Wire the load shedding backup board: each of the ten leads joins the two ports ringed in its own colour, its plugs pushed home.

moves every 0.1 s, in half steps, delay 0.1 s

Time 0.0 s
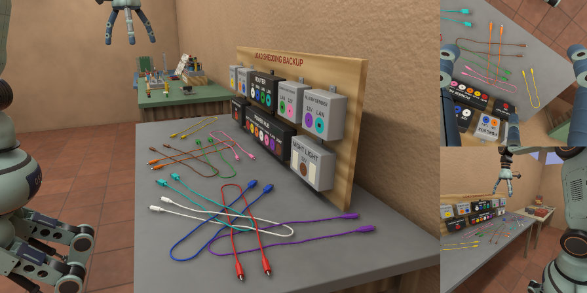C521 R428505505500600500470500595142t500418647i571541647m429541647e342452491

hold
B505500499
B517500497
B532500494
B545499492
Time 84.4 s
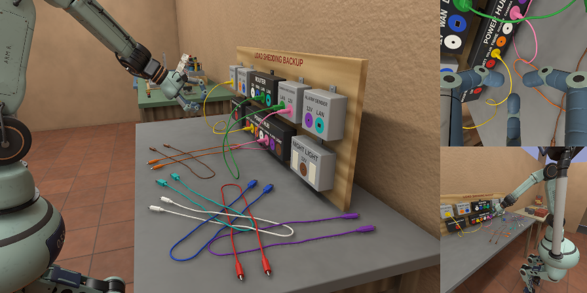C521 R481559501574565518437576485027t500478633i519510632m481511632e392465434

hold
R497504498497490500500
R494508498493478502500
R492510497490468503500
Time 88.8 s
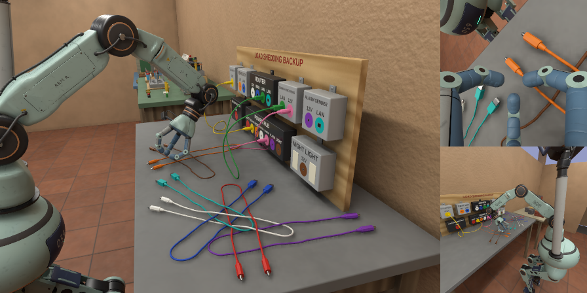C521 R450598485445574461561567543027t500478633i519510632m481511632e429501463

R477518490
R477526488
R481528488
R487524490
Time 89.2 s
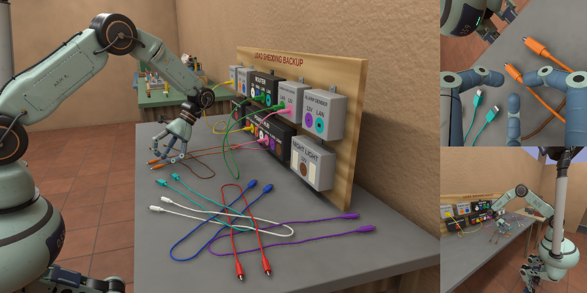C521 R446601484445574462561567543027t500478633i519510632m481511632e429500463

R494516495
hold
R500502500
hold
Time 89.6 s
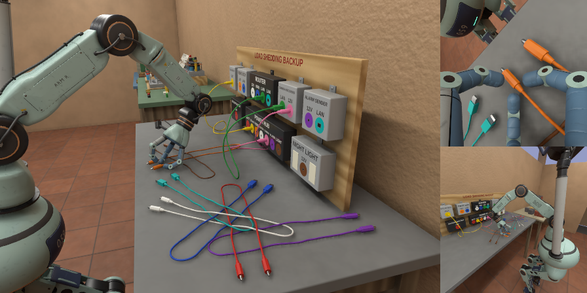C521 R444605483445574462561567543027t500478633i519510632m482511632e429500463

hold
R500502500t500506500i496498500m504498500
R500504500
R500504500i496498500m504498500
R500504500t500504500i496498500m504498500
Rt500504500i496498500m504498500
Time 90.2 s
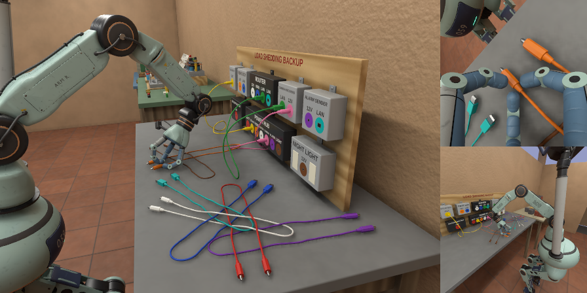C521 R444606483445575462561567543017t500484633i515508632m485508632e429501463

Rt500504500i496498500m504498500
Rt500504500i496498500m504498500
Rt500504500i496498500m504498500
Rt500505500i496498500m504498500
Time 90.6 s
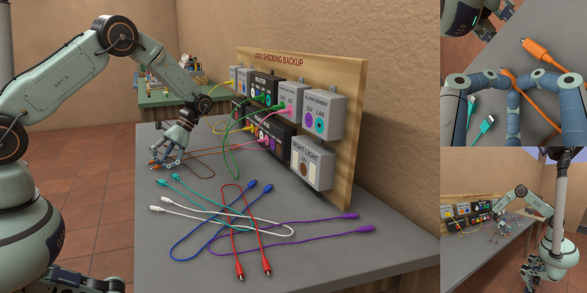C521 R444606483445575462561567543008t500488633i511506632m489506632e429501463

Rt500500499i498500499m501500499
Rt500502498i496498496m504498496
Ri495498495m505498495
R498494499
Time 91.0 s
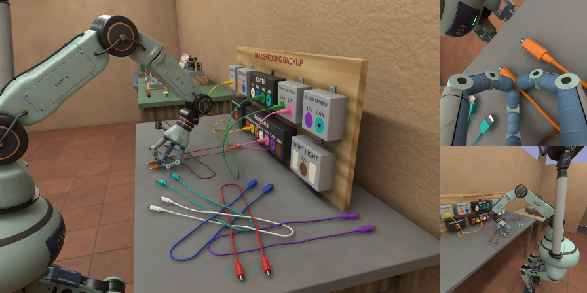C521 R444606483445574462561567543006t500490632i510505633m489505633e429501463

R498484499
R500472500t500501500
R500466500m505499497
R500476500t500501499i496498498m504499498
